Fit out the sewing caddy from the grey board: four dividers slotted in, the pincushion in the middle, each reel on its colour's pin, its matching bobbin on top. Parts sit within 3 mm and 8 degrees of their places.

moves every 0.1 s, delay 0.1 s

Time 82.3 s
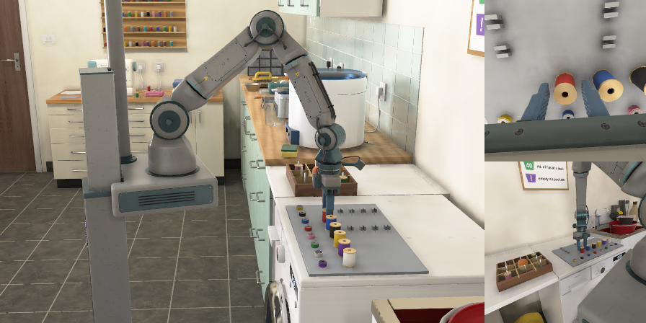C515 R565646639500600501504501400044e521514662

R500499500500500500460
R499500500499500500470
hold
R500500500
hold
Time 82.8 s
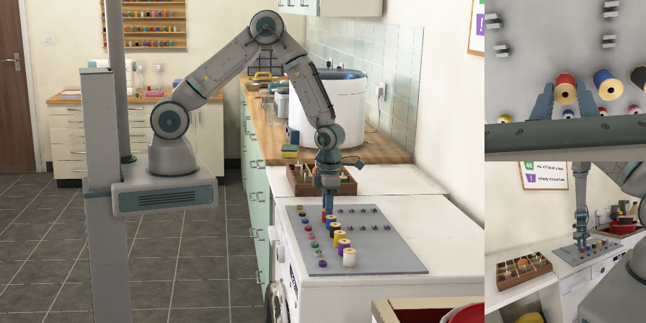C515 R565646639500600500504500400030e521514663

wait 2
R500489500
R500477501
R501464505
R502458512
R505461525
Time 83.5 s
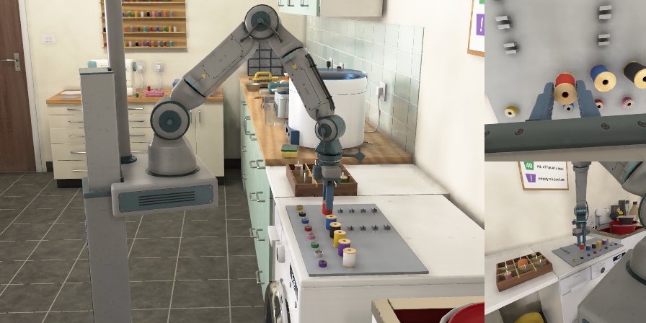C515 R565638639501600500504500400030e516509665

R507471538
R510485549
R511495553e496502530
R511500555501500500500e499505530
R511500555
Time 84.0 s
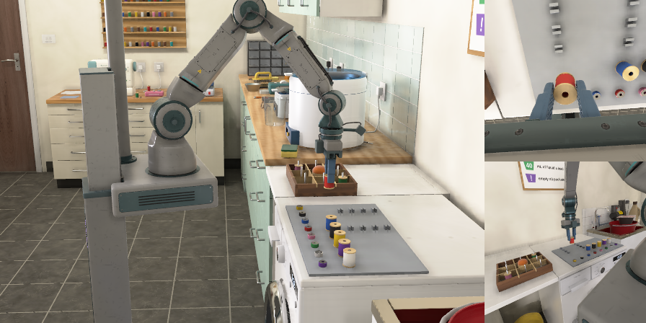C515 R569625659500600499504499400030e508504677

R510500555
R511500555500500500500
R511500555
R511500555
R511500555
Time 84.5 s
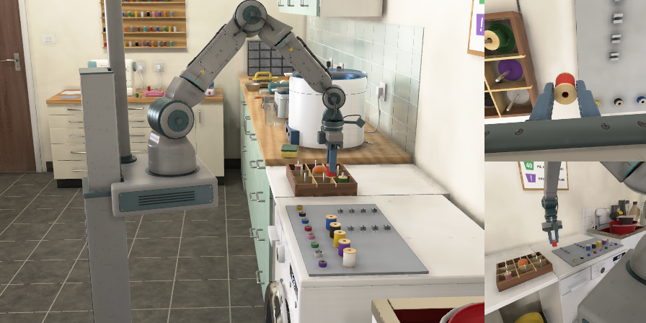C515 R574625688500600500503500400030e508508692

R511501555
R511500555
R511500555
R511500555
R511500555
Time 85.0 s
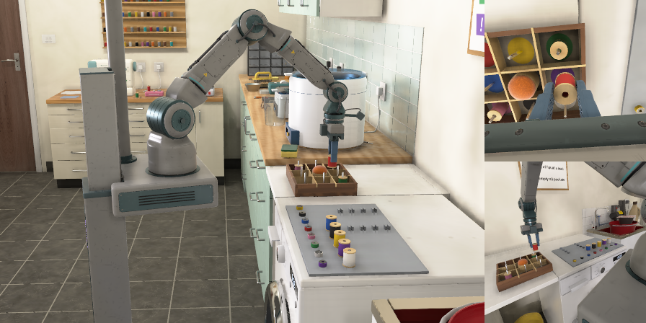C515 R580625719500600500503500400030e509517707

R511500555e503525526
R511501554
R511502553
R510504548
R507507536
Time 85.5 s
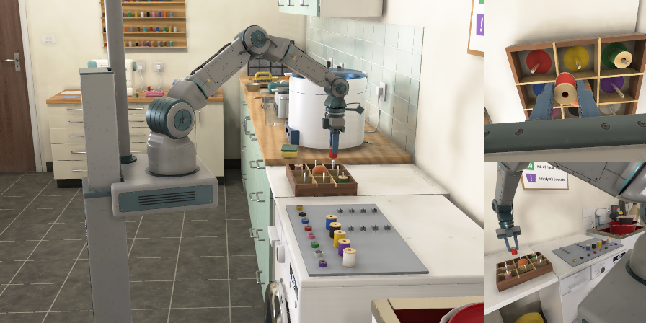C515 R586626747500600500503500400030e512532719

R504509523
R502506511
hold
hold
R500500499
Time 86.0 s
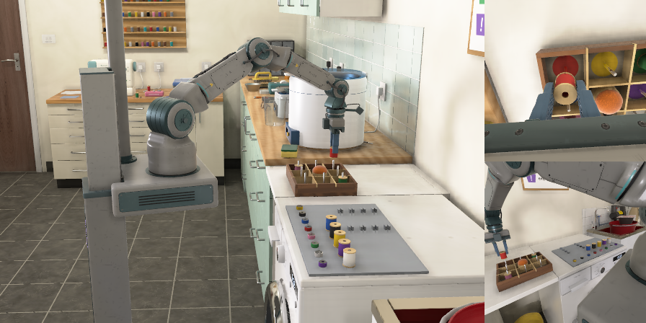C515 R587628756500600500503500400030e513537721

hold
hold
R500503500
R500507500
R501511500
R501514499
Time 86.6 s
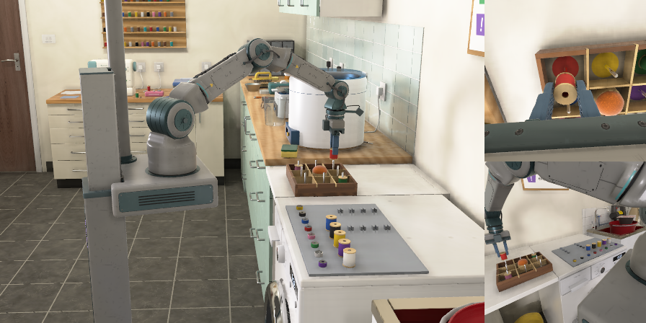C515 R587631756500600500503500400030e514538721

R500520499
R499525500
R500526500
R500522500
R500516500
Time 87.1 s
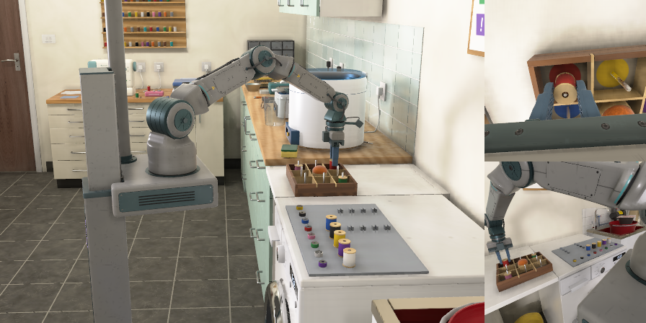C515 R588642756500600500503500400030e515543722

R500511500
R500505500
hold
hold
R500502500500500500510
hold
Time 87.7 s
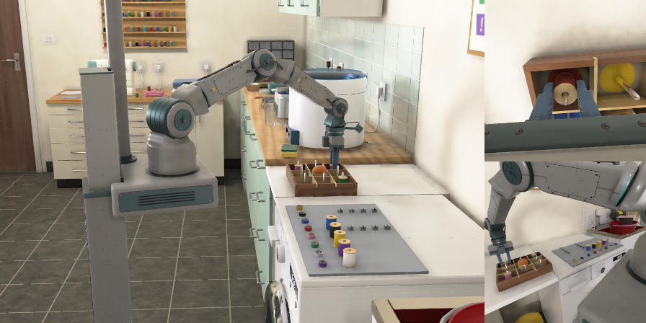C515 R587645756500600501503501400030e516546723

hold
hold
hold
hold
R500489500
R499477498
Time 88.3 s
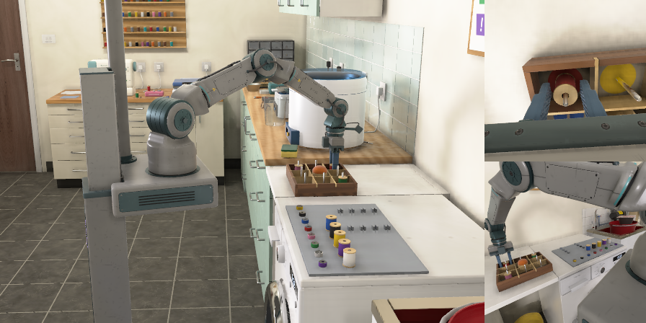C515 R587646756500600501503501400040e516546723

R498465490
R496463479
R495473463
R492488451500500501504e493469483
R490498444
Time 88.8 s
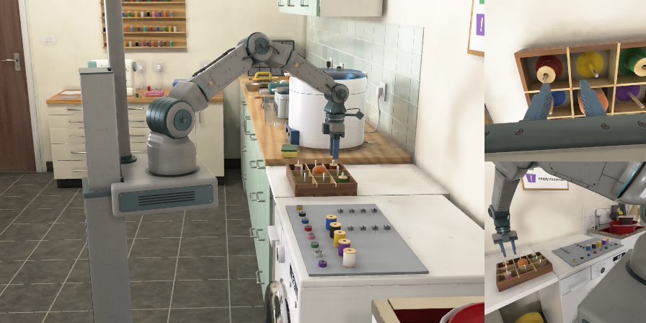C515 R586631745500600501503501400040e513532718

R490500444
R490499443
R490499443
R490500444
R490500445499500500500
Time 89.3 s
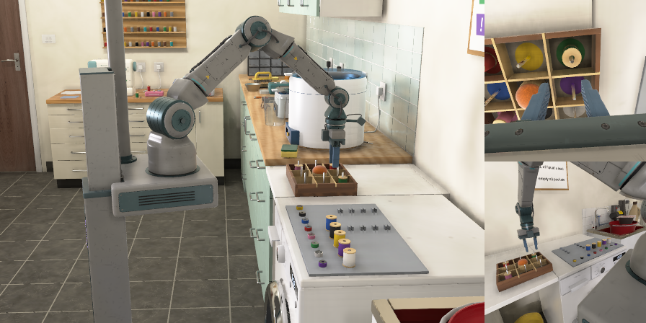C515 R581631716500600501503501400044e511519706

R490500444
R490500444
R490500444
R491499445
R491499445
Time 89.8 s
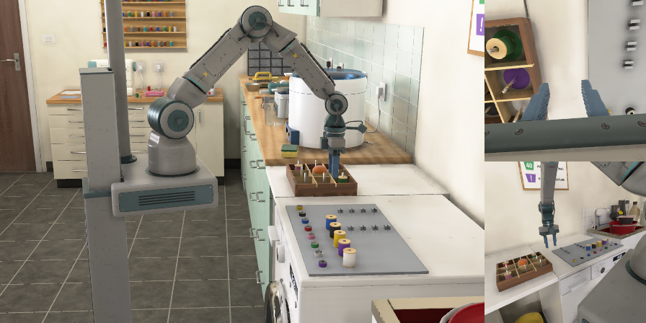C515 R575631684500600501503501400044e512510689

R490500444e502493474
R490500444e502495474
R490500444e503496473
R491500444
R490500445
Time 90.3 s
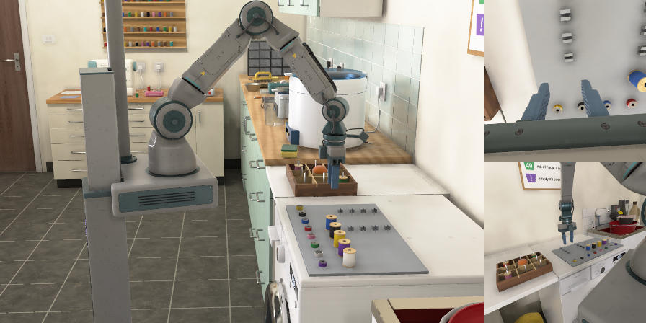C515 R571631658500600500504500400044e513508678

R490500445
R490501446
R492506450
R493512456
R495516470
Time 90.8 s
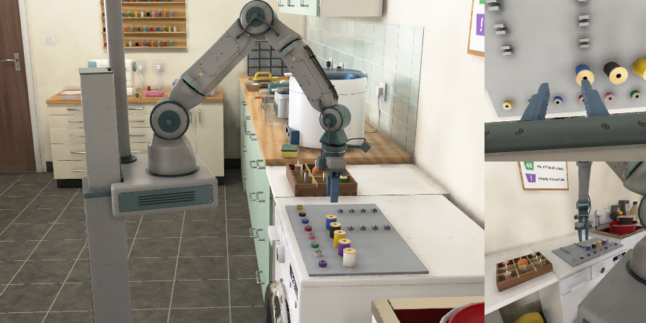C515 R566632631500600500503500400044e514508662

R497517484
R499511495
hold
hold
hold
R500509500
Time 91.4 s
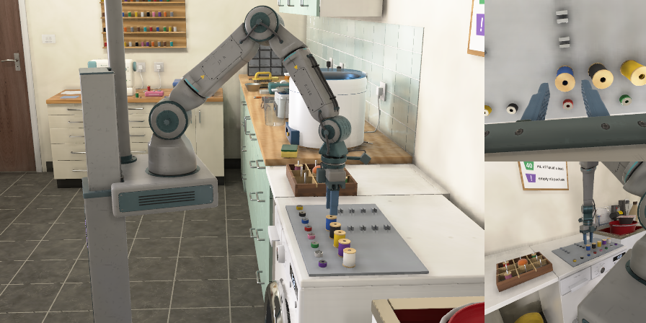C515 R565638624500600500503500400044e518511656

R500517500
R500520500
R500517499
R500510500
R500504500
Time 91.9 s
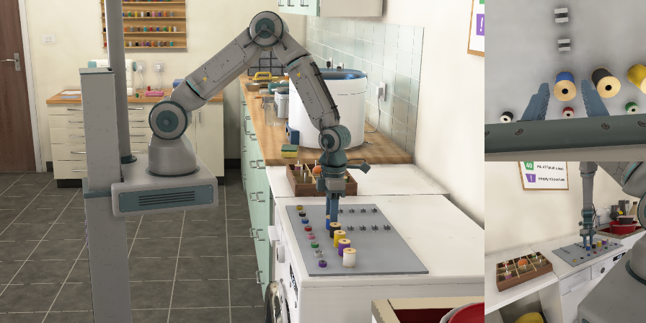C515 R565645624500600500503500400044e521515654

hold
R500500500500500500460
R500500500500500500460
R500500500500500500460
R499500500500500500490
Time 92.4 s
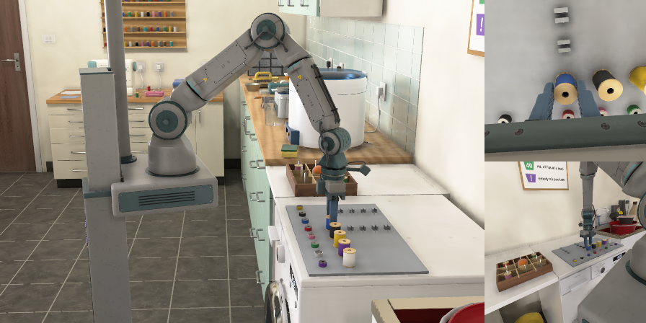C515 R565646624500600500503500400030e522516654

R500500500500500500490
R500500500500500500490
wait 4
R500489500
R500477501
R500463505
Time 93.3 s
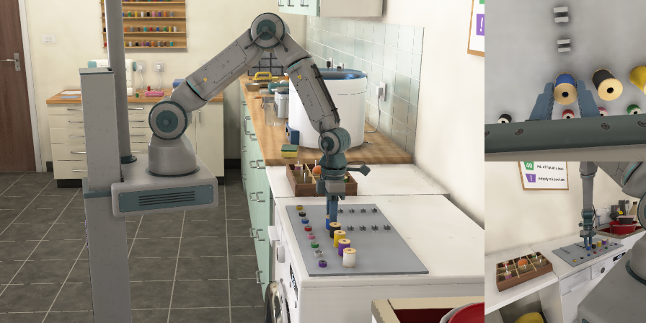C515 R565643624500600500503500400030e520513655

R500457512e479477518
R501461526
R502472540
R503486550
R503495554
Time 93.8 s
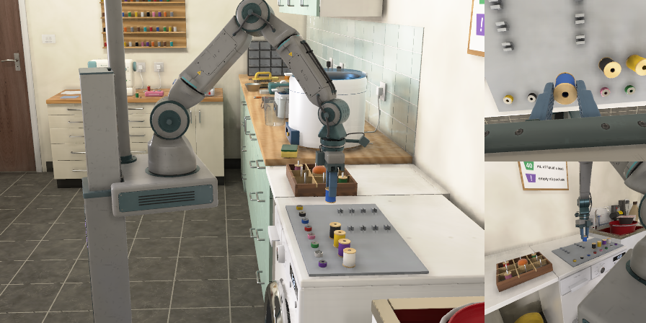C515 R566626634500600500504500400030e511504664

R503500556
R503500556
R502500556501500500500
R503500556
R503500556
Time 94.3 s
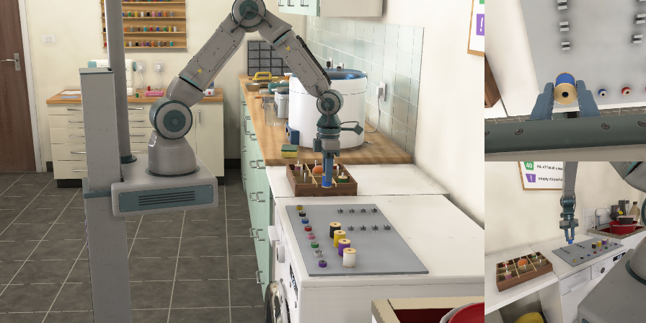C515 R567625663500600500503500400030e507503678

R503500556e494505530
R503500556
R502500556
R503500556
R503500555
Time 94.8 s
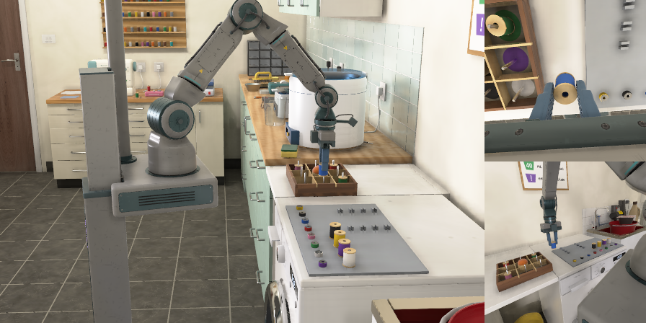C515 R568625692500600500503500400030e504505693

R503500556
R503500556
R503500556
R503500556
R503500556
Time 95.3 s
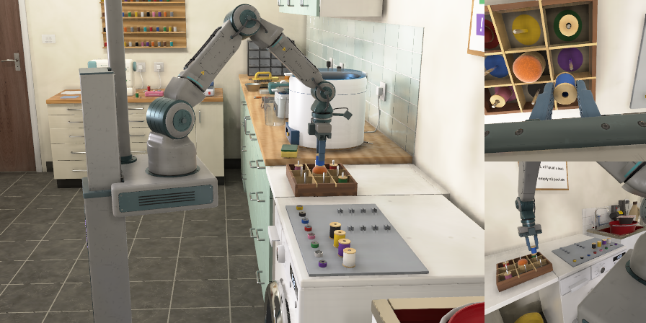C515 R570625724500600500503500400030e502513708

R503500555
R502502553e498521527
R502504549
R502507538
R502509523
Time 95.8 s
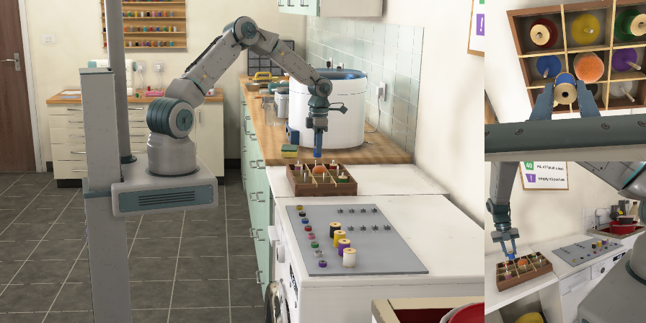C515 R571626749499600500503500400030e502521719

R501507510
hold
hold
hold
hold
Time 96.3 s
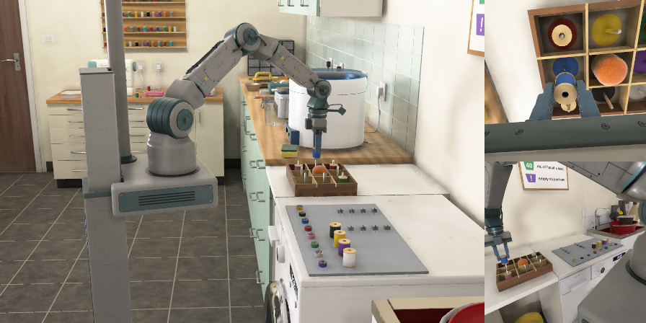C515 R571629755500600501503501400030e503525722

R500503499
R500507499
R500511500
R500513500
R500519500
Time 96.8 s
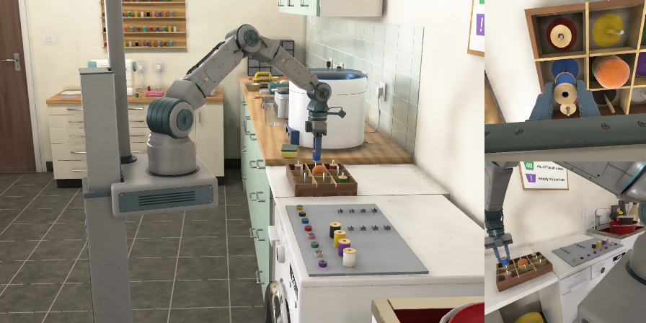C515 R571633755499600501503501400030e504527723

R500525500
R500526500
R500522500
R499516500
R499511500
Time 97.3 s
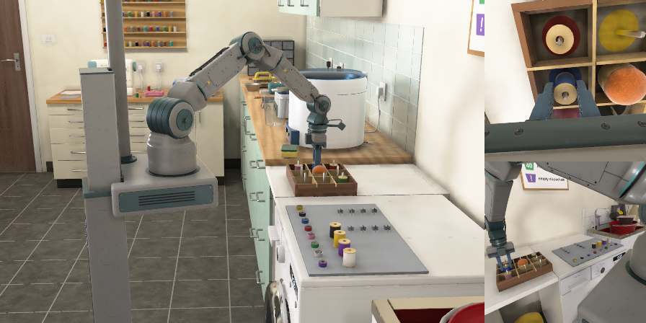C515 R571643755499600501503501400030e506532724

R500506500
hold
hold
R500502500500500500510
hold
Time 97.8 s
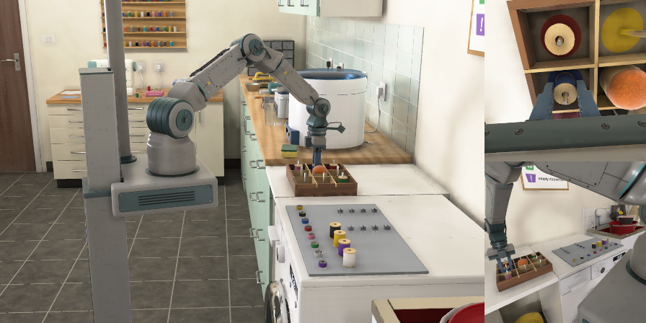C515 R571645755499600501503501400030e507534725

hold
hold
hold
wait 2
R500488499
R500477498
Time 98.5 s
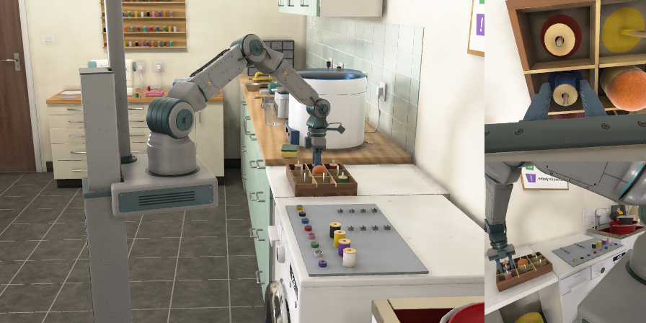C515 R571646755499600501503501400040e507534725

R500465492
R498463482
R498474465
R498489450499500500504
R499499443
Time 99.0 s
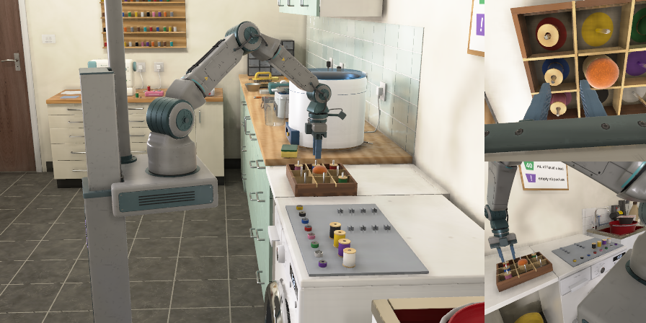C515 R571631748500600501503501400040e503522719

R498500443
R497500443e503484476
R497499443e504485476
R498500443e505487475
R498500443e506488473
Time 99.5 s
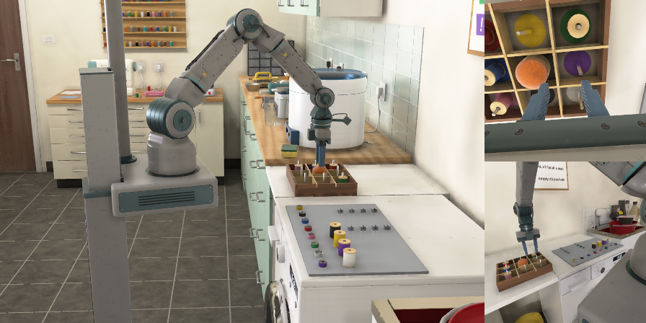C515 R570631719500600500503500400044e505513706

R497500442e506490472
R497499443e506491472
R497500443e506493472
R498500443e507494472
R498500443e507496472
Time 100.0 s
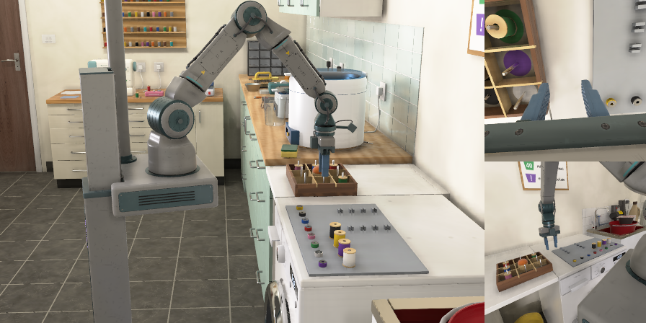C515 R569631689500600500504500400044e508507691

R498499443e506497471
R497500443e506498471
R498500443e507499471
R498500444e507500471
R498500444e506502470
